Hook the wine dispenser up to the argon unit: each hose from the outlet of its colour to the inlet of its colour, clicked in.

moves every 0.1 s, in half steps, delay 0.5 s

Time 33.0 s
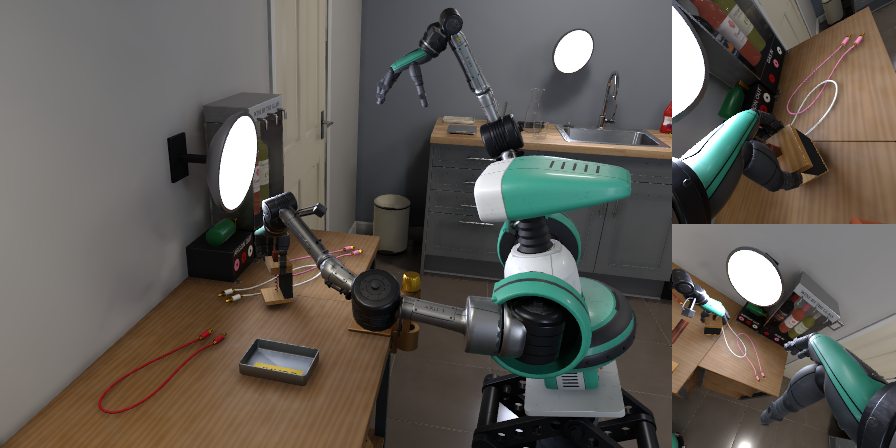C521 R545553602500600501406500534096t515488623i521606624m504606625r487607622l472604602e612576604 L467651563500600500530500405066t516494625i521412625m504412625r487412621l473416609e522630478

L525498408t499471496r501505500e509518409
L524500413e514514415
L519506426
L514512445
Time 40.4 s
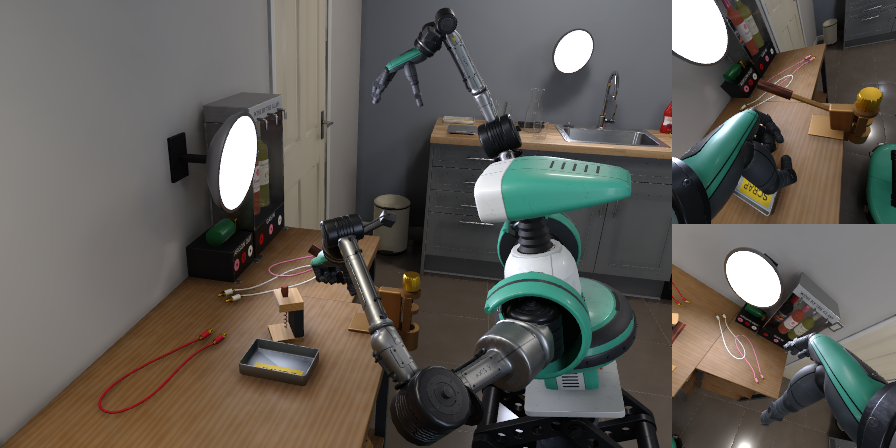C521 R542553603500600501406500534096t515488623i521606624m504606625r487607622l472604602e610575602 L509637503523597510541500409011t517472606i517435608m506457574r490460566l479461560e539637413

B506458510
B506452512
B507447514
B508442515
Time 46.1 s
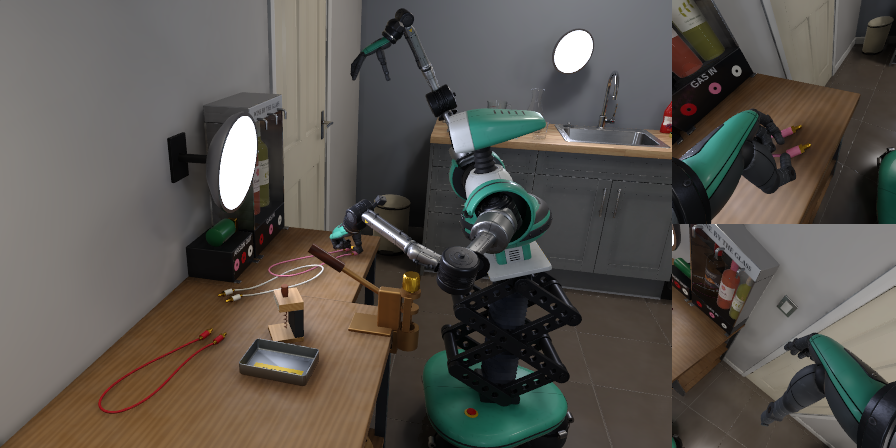C521 R532553734500600501400500507096t515488623i521606624m504606625r487607622l472604602e598575752 L518679640524595520565500424001t518465604i519442605m506457572r490460564l478461558e580650553

hold
hold
Lt500502501
Lt499502502
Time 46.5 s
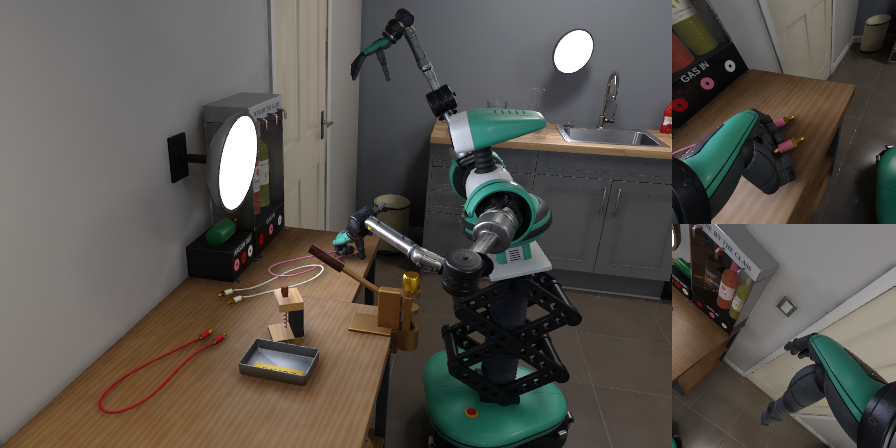C521 R532553734500600501400500507096t515488623i521606624m504606625r487607622l472604602e598575752 L520682639524595520565500424007t518469606i518437608m506456574r490460566l479461560e582650552

hold
hold
Lt499497501i500505500
hold
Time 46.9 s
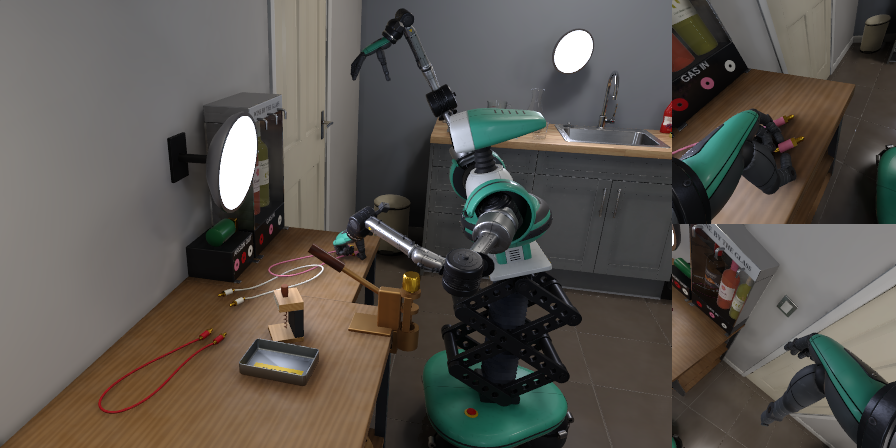C521 R532553734500600501400500507096t515488623i521606624m504606625r487607622l472604602e598575752 L520682638524595520565500424007t518469606i518436607m506456574r490460566l479461560e582650552

Lt500496500i501505500
Li501505500
Lt500497498i501504498m500500499l500500499
Lt501486492i503514491m500500497r500500498l500500498
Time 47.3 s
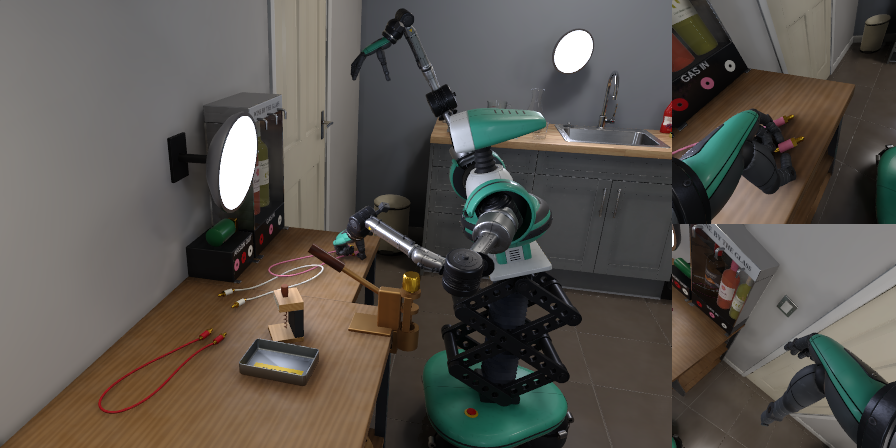C521 R532553734500600501400500507096t515488623i521606624m504606625r487607622l472604602e598575752 L520682638524595520565500424007t518469606i518436608m506456574r490460566l479461560e582650552

Lt503476484i505522483r500500497l501500497
Lt504473482i506524481m500500497r500500497
L500500500t504473482i506525481m500500497r500500497l501500497
L500494500t504473481m500500497r500500497
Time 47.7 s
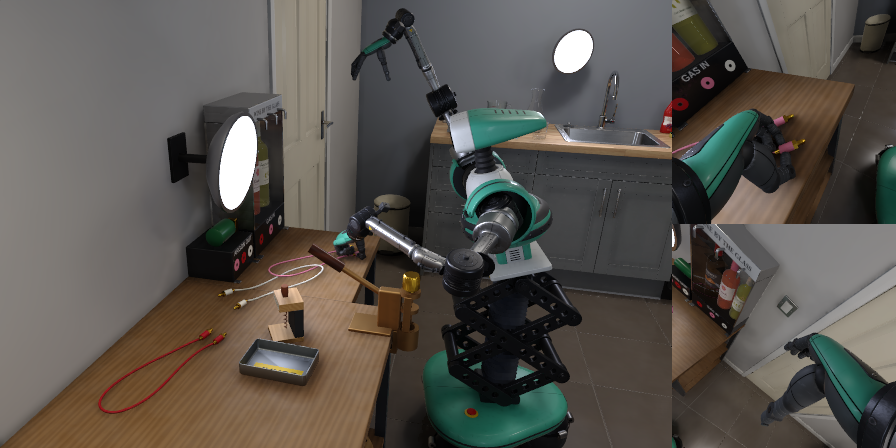C521 R532553734500600501400500507096t515488623i521606624m504606625r487607622l472604602e598575752 L520682638524595520565500424002t518467606i519441608m506456574r490460566l479461560e582650552

L500484500m500500497r500500497l500500498
L499470502501498498500t503475482i506525481m500500497r500500497l500500498
L492464504501490496500t503478486i505522485m500500497l500499498
L482466507503478492500t502482489i504519488m500500497r500499497l500499498
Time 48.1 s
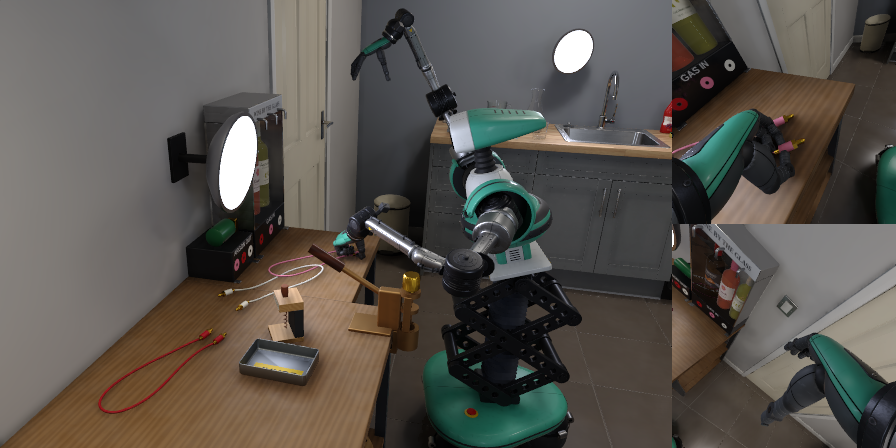C521 R532553734500600501400500507096t515488623i521606624m504606625r487607622l472604602e598575752 L520682638524595520565500424000t518464605i519443606m506456571r490460563l479461557e582650552

L472476511504466491500t501486492i503516491m500500497l500499498
L462488516505454486500t501488494i503514493m500500497r500499497l500499498
L457496517506448482500t501488493m500499498r499499498
L454498518508446483500
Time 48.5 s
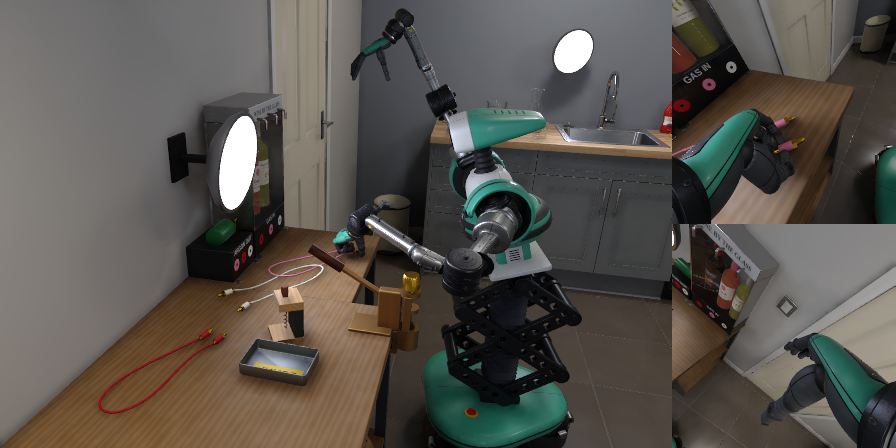C521 R532553734500600501400500507096t515488623i521606624m504606625r487607622l472604602e598575752 L520678639524595521566500425000t518464605i519442607m506456567r491460559l479461554e581649552

L455500519508444483500
L457500520508444483500t502484491i503516490r500498500l500499500e475496519
L457498517506444482500
L457498517506444482500t502487493i503513492
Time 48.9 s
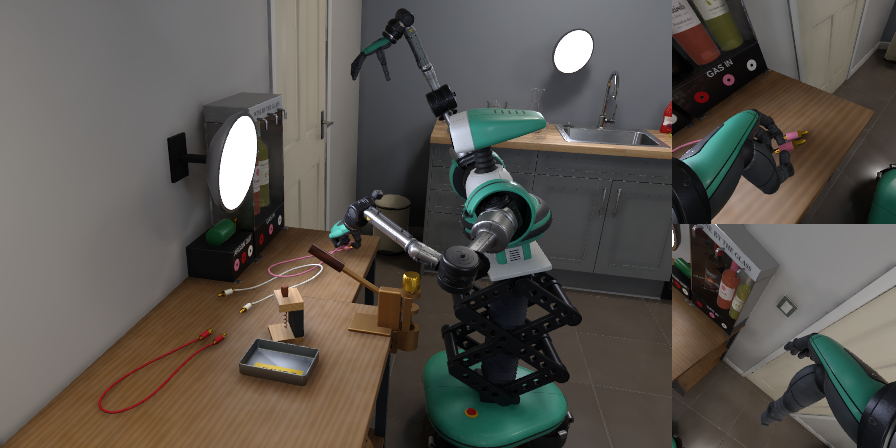C521 R532553734500600501400500507096t515488623i521606624m504606625r487607622l472604602e598575752 L513674641526592530583495444000t518465606i518442608m506456563r491459556l479459551e578649554

L457500520508444483500
L457500520508444483500
L458498518506444482500
L458498518506444482500
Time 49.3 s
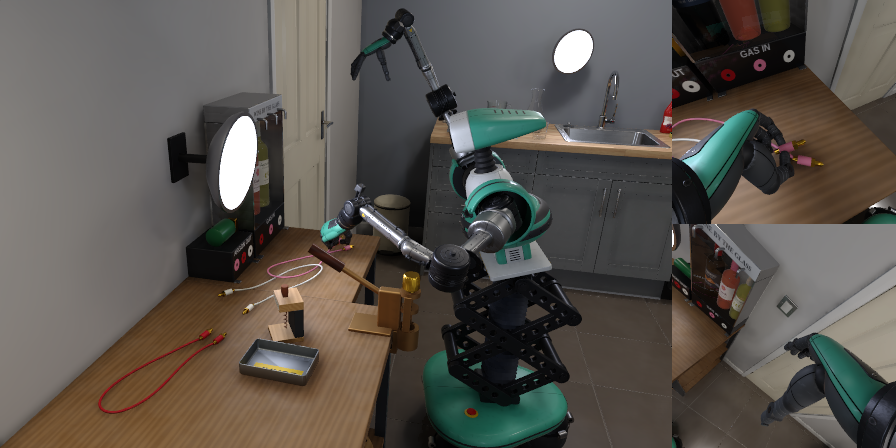C521 R532553734500600501400500507096t515488623i521606624m504606625r487607622l472604602e598575752 L504674646522587544597486479001t518465606i519443608m506455562r490458556l478458551e573649559

L459498521507444485500
L459500521507444485500
L459498521506446482500t502485492i503514491e464488553
L459498521506446482500t502487493i503513492
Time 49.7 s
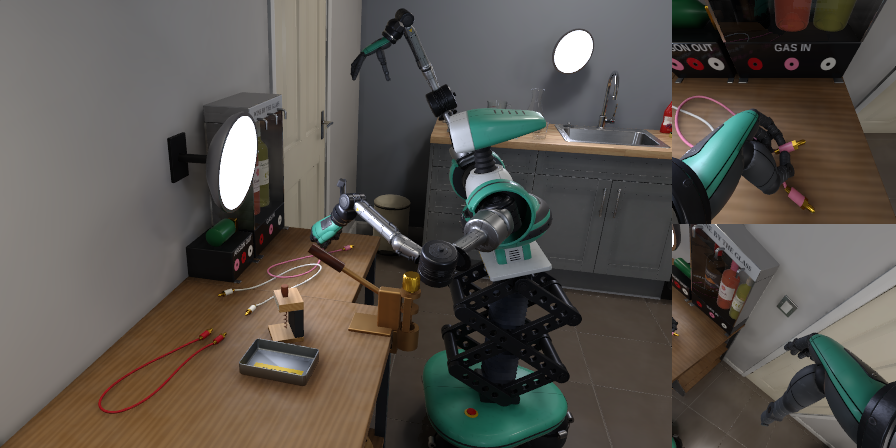C521 R532553734500600501400500507096t515488623i521606624m504606625r487607622l472604602e598575752 L495674650513582556595474516001t518465606i518443608m506455562r490457556l478458551e566650566

L459498521508444483500t502485492i503514491
L459500521508444483500t503482490i504517489
L459496521508446483500t502484491i503515491
L461496521505448484500t502486492i503514492
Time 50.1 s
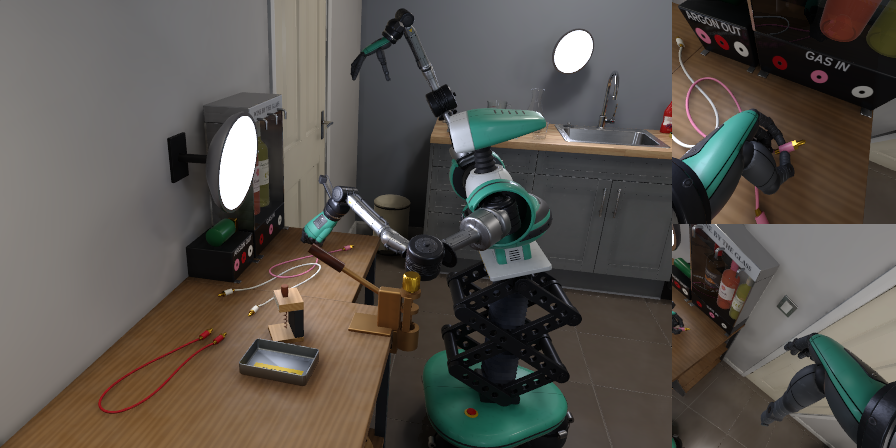C521 R532553734500600501400500507096t515488623i521606624m504606625r487607622l472604602e598575752 L485674654500579562578462549001t518465606i518443608m506455562r490457556l478458551e559649576

L467498520505454486500t502484491i503516491
L476500515503466490500
L484498508502478494500t502485492i503515491
hold
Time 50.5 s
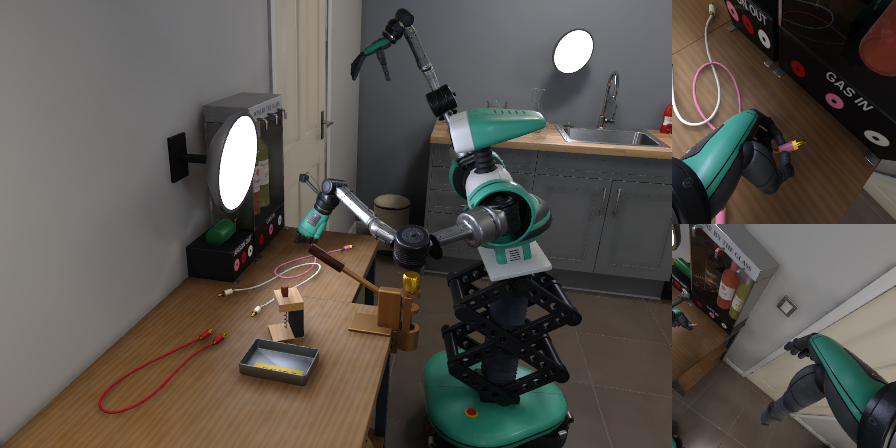C521 R532553734500600501400500507096t515488623i521606624m504606625r487607622l472604602e598575752 L476674659485576563548450572001t518465606i518443608m506455562r490457556l478458551e552647589

hold
hold
hold
hold
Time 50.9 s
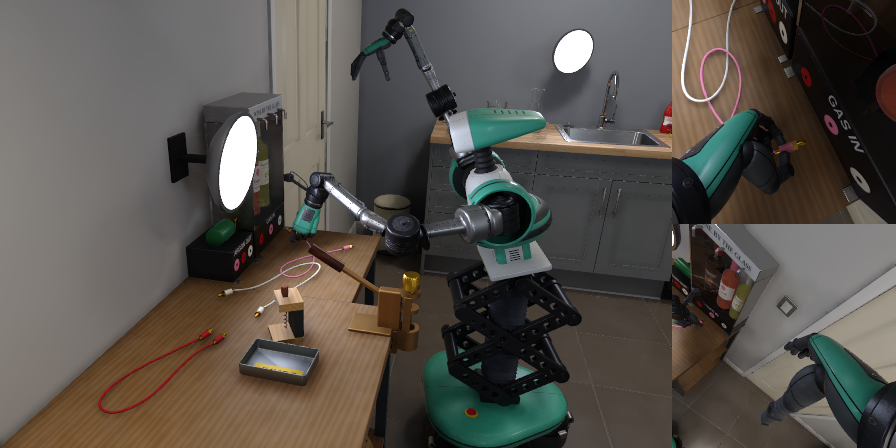C521 R532553734500600501400500507096t515488623i521606624m504606625r487607622l472604602e598575752 L469673662475577559521445581001t518465606i519443608m506455562r490457556l478458551e549644601

hold
hold
hold
hold
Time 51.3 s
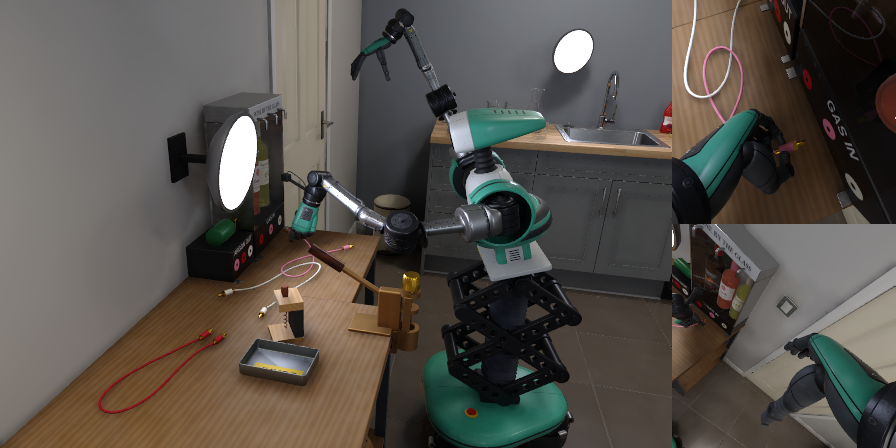C521 R532553734500600501400500507096t515488623i521606624m504606625r487607622l472604602e598575752 L469673662474576559519444581001t518465606i519443608m506455562r490457556l478458551e549644601

hold
hold
hold
hold
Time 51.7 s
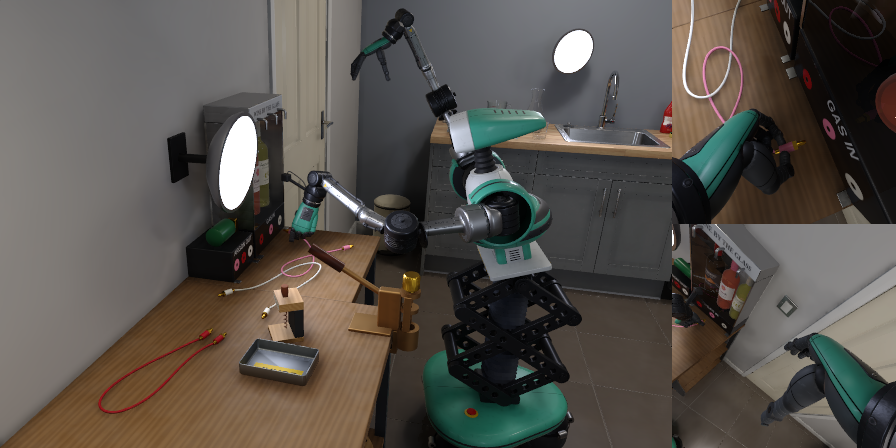C521 R532553734500600501400500507096t515488623i521606624m504606625r487607622l472604602e598575752 L469673662474576559519444581001t518465606i519443608m506455562r490457556l478458551e549644601

L492498501501498498500
L480498503500496497500
L468494506500494497500
L462494506498494496500
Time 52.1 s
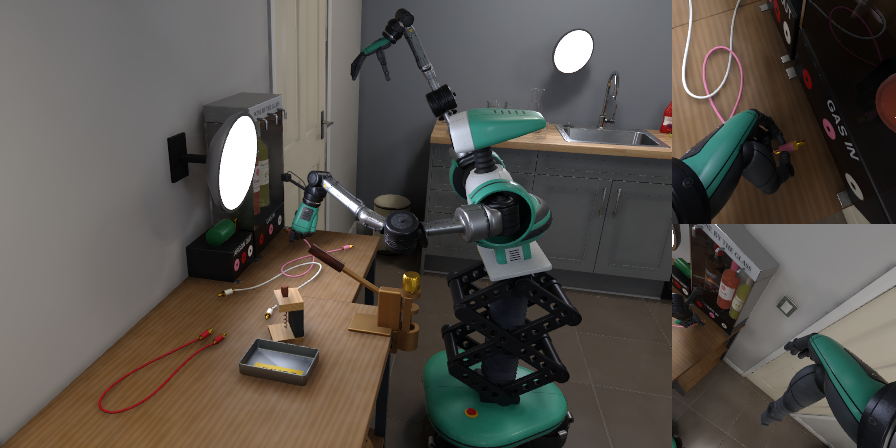C521 R532553734500600501400500507096t515488623i521606624m504606625r487607622l472604602e598575752 L469673662474576559519444581001t518465606i519443608m506455562r490457556l478458551e549644601

L465494506500494497500
L475496503498496499500t502482490i503517489
L483498502
L488498503t502485492i503515491
